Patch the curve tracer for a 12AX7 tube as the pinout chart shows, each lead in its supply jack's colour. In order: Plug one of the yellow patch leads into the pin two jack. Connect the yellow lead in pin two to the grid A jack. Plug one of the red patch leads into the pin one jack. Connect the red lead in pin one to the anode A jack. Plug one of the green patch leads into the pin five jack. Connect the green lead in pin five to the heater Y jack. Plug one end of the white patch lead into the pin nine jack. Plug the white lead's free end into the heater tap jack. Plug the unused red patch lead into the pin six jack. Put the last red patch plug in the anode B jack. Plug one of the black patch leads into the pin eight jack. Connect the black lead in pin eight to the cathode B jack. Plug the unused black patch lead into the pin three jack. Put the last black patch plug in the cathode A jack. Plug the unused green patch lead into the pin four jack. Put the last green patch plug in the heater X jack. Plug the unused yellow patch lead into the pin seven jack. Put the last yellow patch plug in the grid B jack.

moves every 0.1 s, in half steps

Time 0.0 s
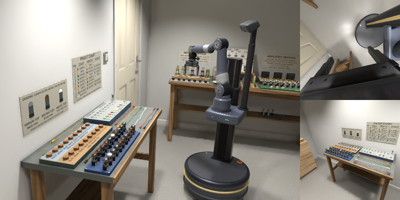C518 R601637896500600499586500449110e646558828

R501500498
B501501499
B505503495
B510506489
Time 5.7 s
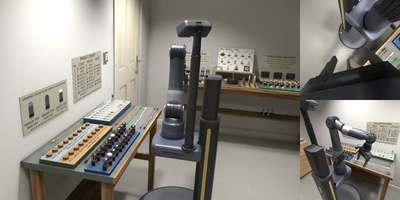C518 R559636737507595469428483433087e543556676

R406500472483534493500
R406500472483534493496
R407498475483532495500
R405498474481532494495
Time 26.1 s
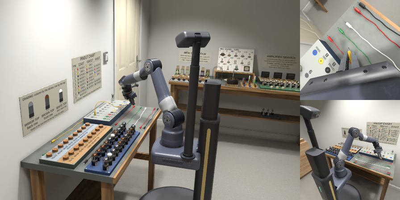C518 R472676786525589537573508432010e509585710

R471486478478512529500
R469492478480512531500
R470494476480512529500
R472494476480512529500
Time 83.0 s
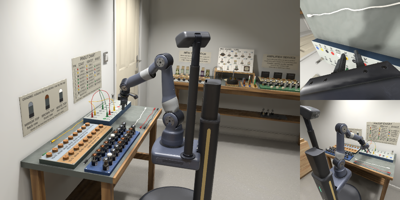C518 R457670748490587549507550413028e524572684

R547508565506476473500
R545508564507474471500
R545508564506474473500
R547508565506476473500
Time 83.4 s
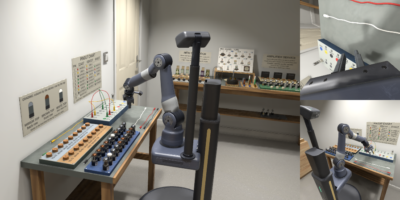C518 R467672762498586551534549420028e523573689

R545508562506476473500
R545506564506474473500
R545506564506474473500
R546508567508476473500
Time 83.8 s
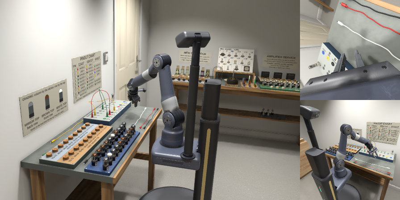C518 R477674776505583555558543431028e522575695

R546508567508476473500
R546508567506474473500
R548508568506474473500
R547510565506476473500
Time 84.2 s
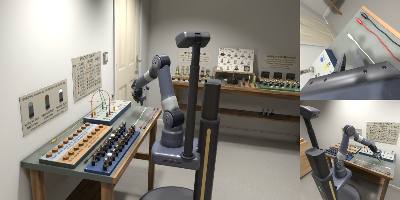C518 R488676791510579561578531446028e521577702

R540512559506476473500
R536516551506474473500
R529520541506474473500
R521524532508476473500
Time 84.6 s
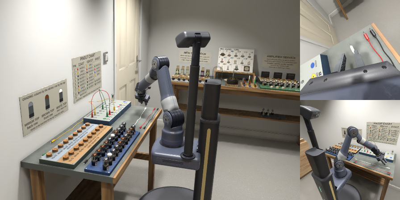C518 R495680802514573567592516463028e520580709

R516524524508478475500
R514522517505480478500
R508518513503484482500
R507514511504486487500
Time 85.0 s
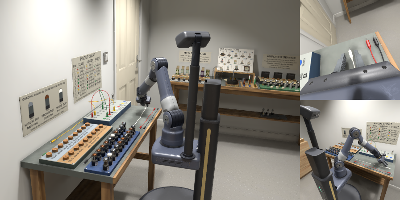C518 R497685806515568571597502477028e518583714

R505508506503490490500
hold
hold
hold
R500500500
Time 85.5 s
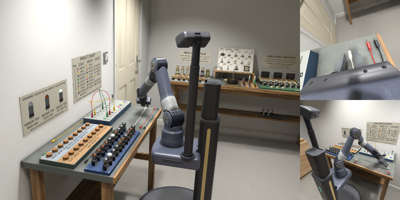C518 R498686807515567572598499480028e518584716

R500502500500500500492
R501508509500502500500
R501516517501502503492
R500518515
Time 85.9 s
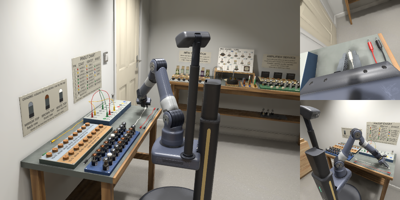C518 R498689809515567572598500480018e517586718

R500518506
R499516502
R500516500
hold
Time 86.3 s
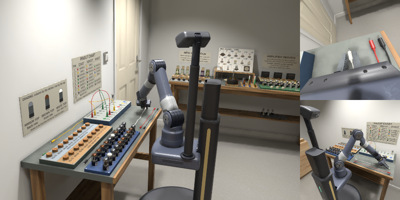C518 R497692810515567573598500479018e516588721

hold
hold
R500500500500500500482
hold
hold
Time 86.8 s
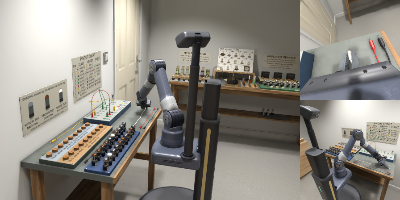C518 R498692810515567573598500479011e516588721

R500500500
hold
hold
R500488500494504505500
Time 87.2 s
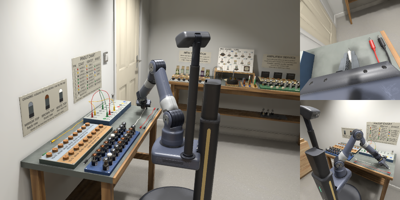C518 R497692810515567573598500479010e516588721

R502476501491508510500
R499464502489512515500
R494460500484516518500
R478462504481518519500
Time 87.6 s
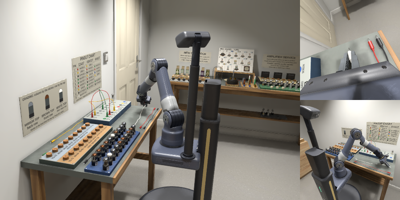C518 R497685810514575564595508470010e519585717

R460470506480518523500
R448476507480520525500
R444478505478520524500
R444482505478518524500
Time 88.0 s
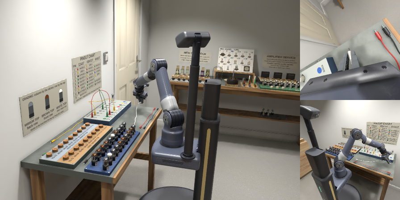C518 R486680811508586550587518455010e517586719

R444482505478520524500
R444482503478520524500
R446480504480520525500
R448482507480520525500
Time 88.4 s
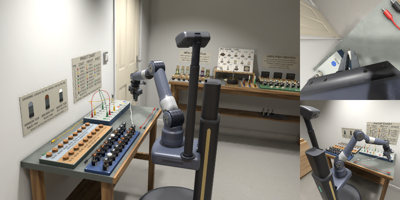C518 R474676813498594534576524439010e514591724

R448482507480520525500
R446482506478520524500
R446482504478520524500
R448482505480518525500
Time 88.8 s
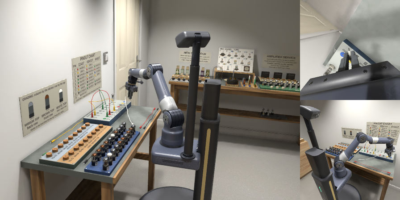C518 R462672814484597519560525424010e511597731

R448482505480518525500
R446482504478520524500
R444482505478520524500
R444480505480520525500
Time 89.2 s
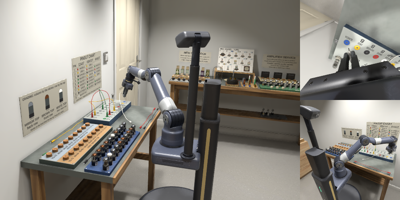C518 R449668815468595507544521413010e508606737

R444480503480520525500
R442478503479520527500
R442482505479520527500
R446494504480520525500
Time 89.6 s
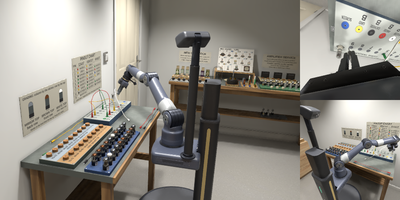C518 R437664817451587499526513404010e506616743

R453510502480518523500
R465530499481516521500
R478544497484514518500
R487540496489512513500
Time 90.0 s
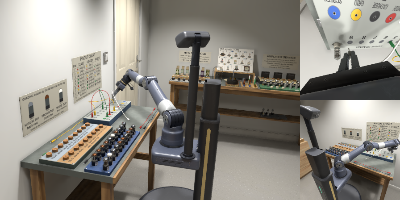C518 R428670817438578494513502401010e505622746

R491530495493508510500
R497516497496504505500
hold
R501498498
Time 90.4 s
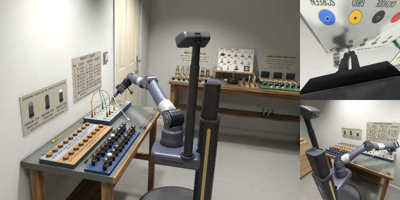C518 R427675817434575493509499400010e505621746

hold
hold
hold
hold
R499498496
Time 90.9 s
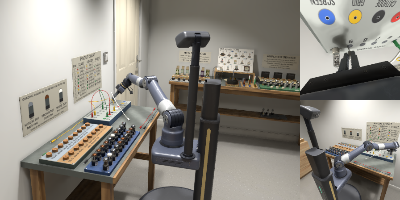C518 R427674817434575493509499400010e505621746

hold
hold
R503496499
hold
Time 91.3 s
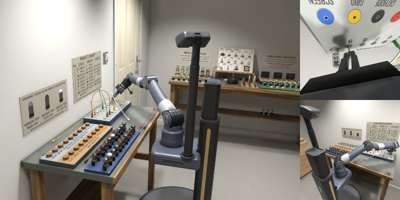C518 R427674816434575493509499400010e505621746

R501498496499500502500
R500502492
R500504492501500503500
R500506494
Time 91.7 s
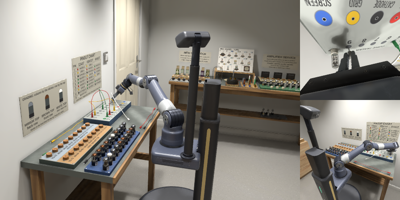C518 R427675815433574493509499400010e505620745

R501508498
R501510498
R501510498
R501512498
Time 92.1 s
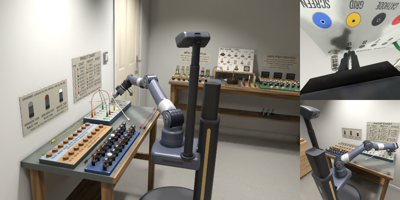C518 R426677815433574494509500400010e505620745

R503514499
R503514499
R503514499
R503518499
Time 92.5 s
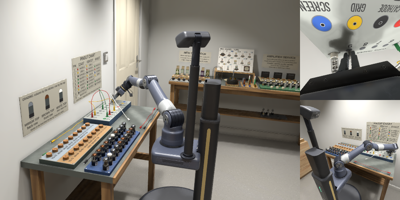C518 R426679815432573494509500400010e505620746

R503522499
R503524499
R503526499
R503526499
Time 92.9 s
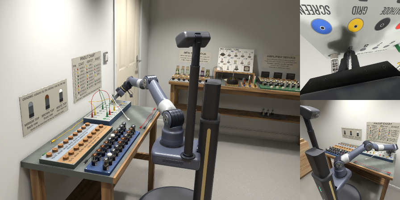C518 R426680815432573494509500400010e505621746

R503532499
R503536499
R500500500500500500500
R500502500499500496500
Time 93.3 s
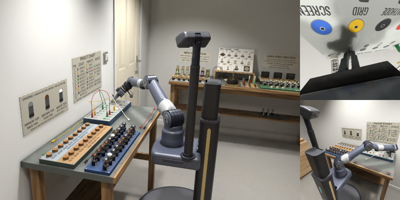C518 R426680815430572494509500400010e505620746

hold
hold
hold
hold
R503502499499500496500
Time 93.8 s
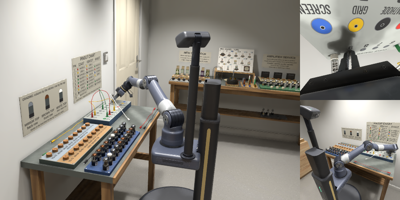C518 R426680815432573494509500400010e505621746

hold
hold
R501498498500500500500
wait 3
R501498498500500500510
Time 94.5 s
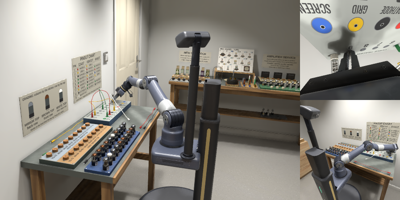C518 R426680815433574493509499400011e505621746

R501498498500500500509
hold
hold
R503498499
R513488500
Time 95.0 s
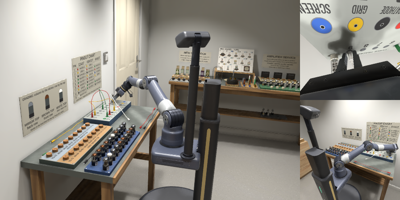C518 R426680815433574493509499400019e505621746

R527474500501502498500
R533466487496506492503
R534466473492510485505
R532468460490514480500
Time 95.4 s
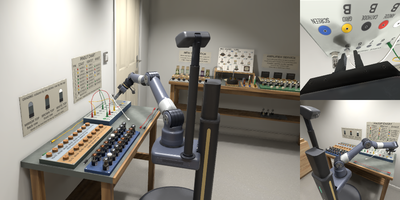C518 R433673812438578494503495400024e508613743

R528468450487518475503
R527472448485520474500
R528474446485520474500
R530480444486520472500
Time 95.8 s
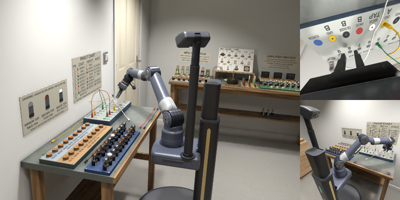C518 R439667800453588493486485402027e509602734

R528488444486520472500
R529498442486520472500
R529504442485520474503
R529508442485520474500
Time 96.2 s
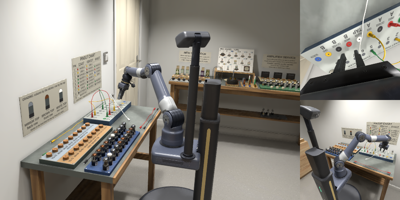C518 R445667788471595489467479408030e508595726

R529510442483520474500
R529512442484520472500
R529512442486520472500
R527510441485520474500
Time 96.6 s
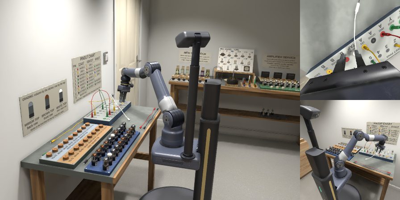C518 R451670775488597481449478417030e507592722

R529512442485520474500
R529512442486520472500
R527510441485520474500
R527512441485520474500
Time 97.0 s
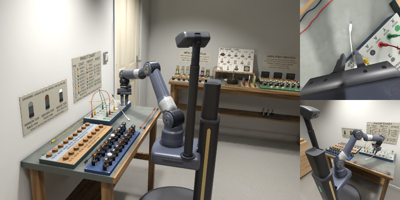C518 R457673763504595471433481429030e506591718

R529512442483520474500
R529514442483520474500
R526516445485520474500
R524520451486520472500
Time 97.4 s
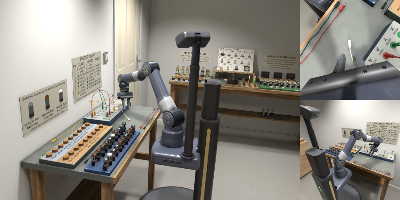C518 R463676750517589458419488442030e505591717

R519526460485520474500
R513528471486518477500
R511528478488516479500
R507522483490512484500
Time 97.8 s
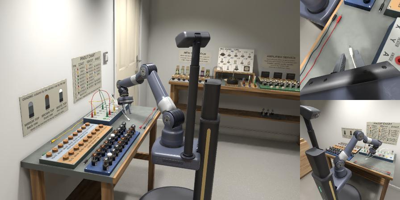C518 R466683744526581447411498454030e501595720

R506518487493510487500
R504510493
R503504497499502497500
hold
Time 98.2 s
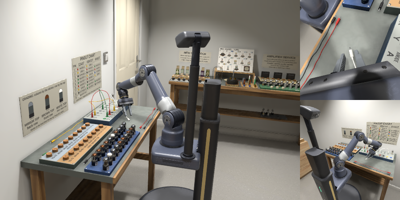C518 R466685743527578444410501457030e499597722

hold
hold
R502508492499498502490
R505518485499498504488
R506522487
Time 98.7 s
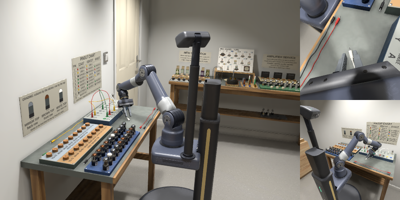C518 R467687742527578444410500457019e499597722

R504518493501498503500
R501516496
R501514498
hold
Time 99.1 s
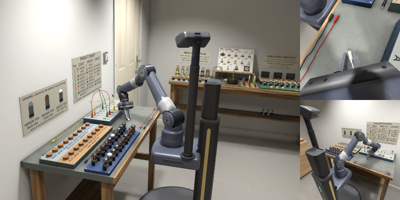C518 R467691741527579444410499456018e499598722

hold
R503500499500500500482
hold
hold
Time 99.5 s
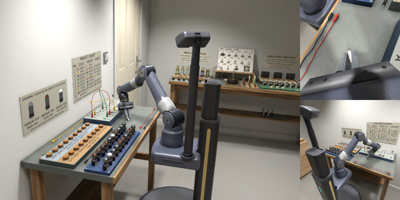C518 R467691741527579444410499456011e499598722

R500498500
hold
hold
hold
R503486499505498506500
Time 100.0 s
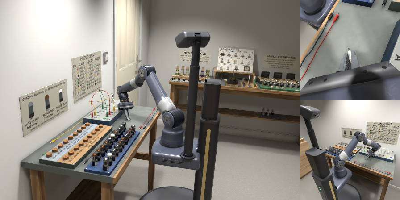C518 R467691741527579445410499456010e499598722

R502472501510496509500
R499462502513492512500
R496460507515490517500
R491464516519490521500
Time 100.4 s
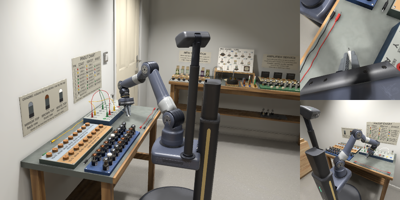C518 R466683742520587455414494450010e503591716

R484474524523488522500
R480482529524486522500
R480484531524486524500
R479484533524488524500
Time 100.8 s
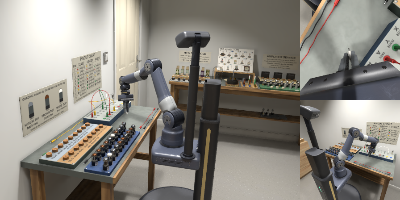C518 R462679749507596473421489440010e508585711

R480484531524488524500
R480484531524486524500
R480486531524486524500
R480486529524488524500
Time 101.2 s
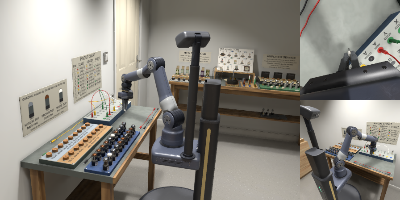C518 R457676756491599490429487430010e513581706

R480484529524488524500
R480484531524486524500
R478484531524486524500
R478486529522488524500
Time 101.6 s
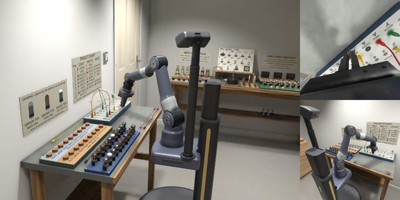C518 R452673762474596506439488421010e517579703

R480486531522488524500
R480484531524486524500
R478484531524486524500
R478484531522488524500
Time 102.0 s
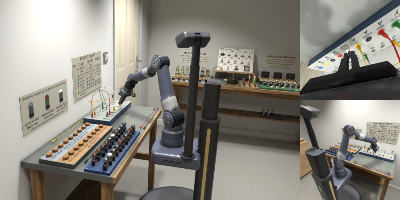C518 R447670769455588518449492414010e520577702

R478488531523488522500
R478500524519490519500
R480516517516492516500
R482522511512492514500
